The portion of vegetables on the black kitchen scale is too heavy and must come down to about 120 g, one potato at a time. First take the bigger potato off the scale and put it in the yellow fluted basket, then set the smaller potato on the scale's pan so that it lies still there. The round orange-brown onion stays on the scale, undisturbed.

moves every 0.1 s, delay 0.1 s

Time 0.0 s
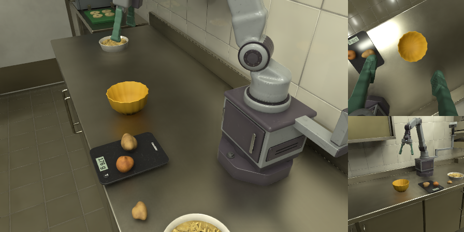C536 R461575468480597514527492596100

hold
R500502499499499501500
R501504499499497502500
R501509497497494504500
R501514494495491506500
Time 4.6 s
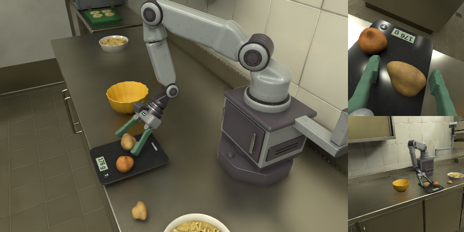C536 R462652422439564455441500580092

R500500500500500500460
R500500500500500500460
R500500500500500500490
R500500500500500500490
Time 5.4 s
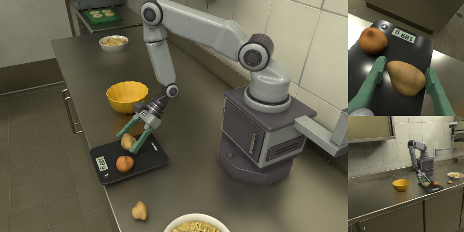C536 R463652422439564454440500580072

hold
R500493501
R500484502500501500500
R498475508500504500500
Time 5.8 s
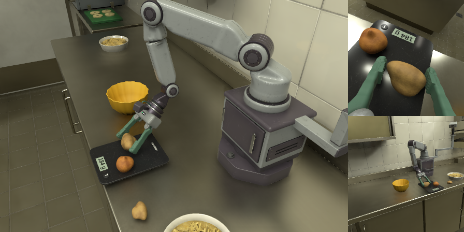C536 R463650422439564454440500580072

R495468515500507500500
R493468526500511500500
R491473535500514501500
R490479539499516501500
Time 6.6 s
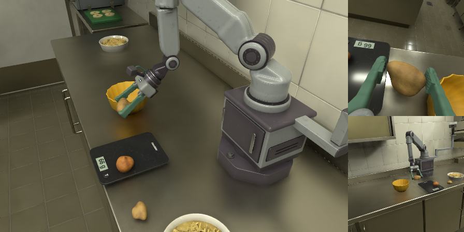C536 R456630447426564478472500596072

R491493538500518500500
R492495537500517498500
R492496535500517497500
R494498532500516494500
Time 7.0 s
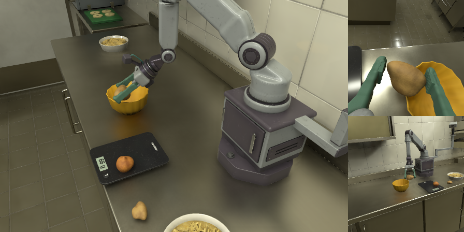C536 R452627463424565497497501600072

R497501529499514492500
R501504526498512490500
R504506524498511488500
R506506521498508488500
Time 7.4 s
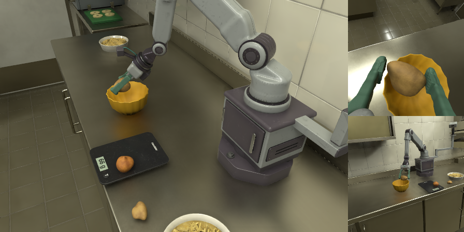C536 R450628476433574512519501598072

R507506519498505490500
R506504514498503493500
R504503509499502496500
hold
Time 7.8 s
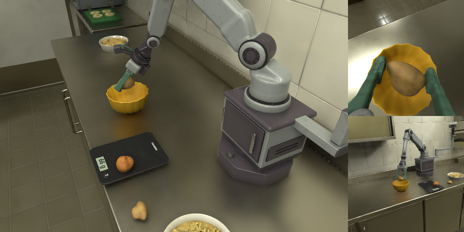C536 R453631485447583515528500596072

hold
hold
R502505500500501499500
R504512499
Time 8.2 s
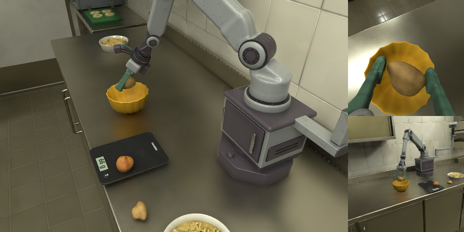C536 R453631486448584516529500596072

R505521499499501498500
R505528499499502498500
R504531500499502498500
R501530500500501498500
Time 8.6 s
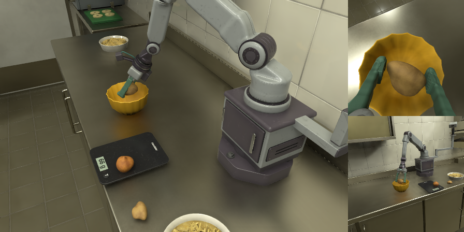C536 R455640485450585516531500595072

R499526500500501498500
R498520500
R498513501
R498508501
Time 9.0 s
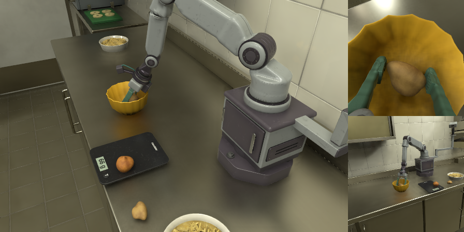C536 R455651485453587516532500595072

hold
hold
hold
R500500500500500500510
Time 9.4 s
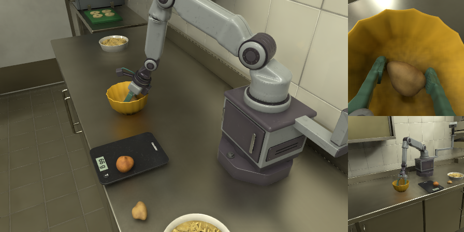C536 R455654486453587516532500595072

R500500500500500500508
hold
hold
hold
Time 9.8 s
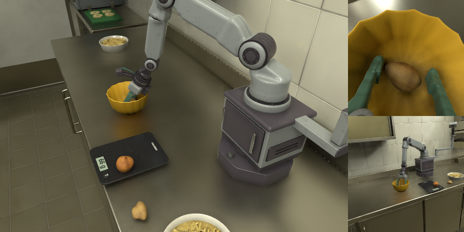C536 R454654486453587516532500595080

hold
R502493499
R503484499500500501500
R501472499500501502500
R498462498501501503500
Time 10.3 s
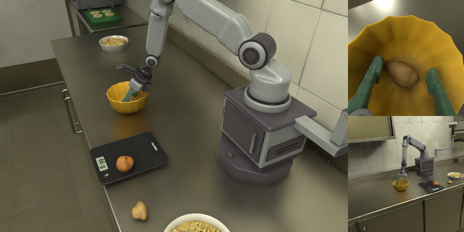C536 R455649485452586516532500595080

R493456496502500507500
R489455492503498510500
R491465485504493511500
R497477478504488511500
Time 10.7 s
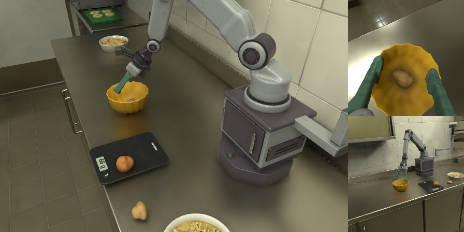C536 R452630483442579518531500595080

R502488473503486510500
R505494469502485509500
R505498464501483508500
R506501459500483506500
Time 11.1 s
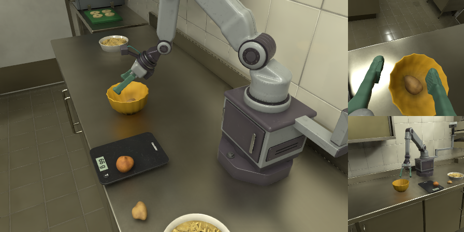C536 R453625470428569507509499600080

R506503453499483504500
R505504449499482502500
R505506449500481501500
R506507448500481501500
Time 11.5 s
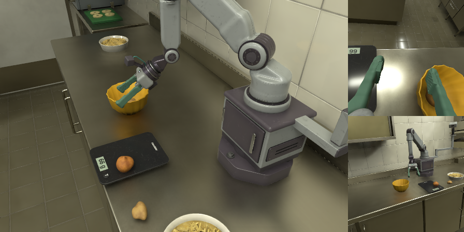C536 R456626449425565487483500599080

R507507448500482501500
R508507449500482500500
R509508449499482500500
R510508448499482500500
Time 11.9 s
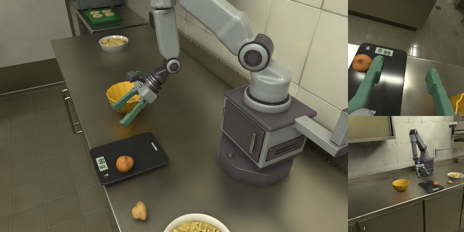C536 R459629427431564467457499590080

R511508447500482500500
R511509448500482500500
R509510449499482500500
R509511449499483500500
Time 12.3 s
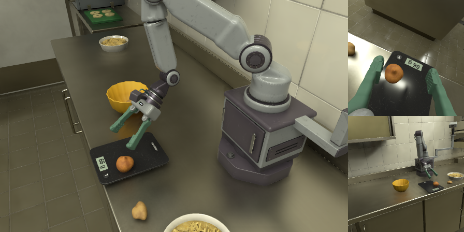C536 R464633404442564450434500575080

R512512449500483500500
R516511451500485500500
R524506456500489500500
R531502461500493500500
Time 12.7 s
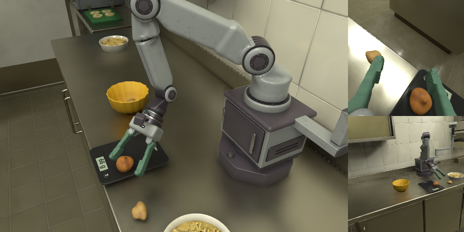C536 R471637382455564438418500558080

R530503469500496499500
R525505476
R515507484500500500500
R506508491
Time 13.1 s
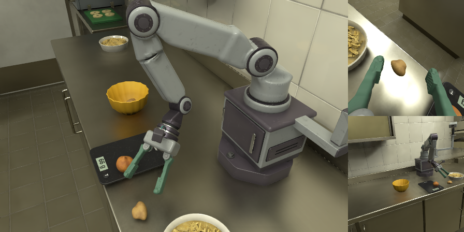C536 R483639370459565436416500554080

R501506496
hold
hold
hold
R498505497500499500500
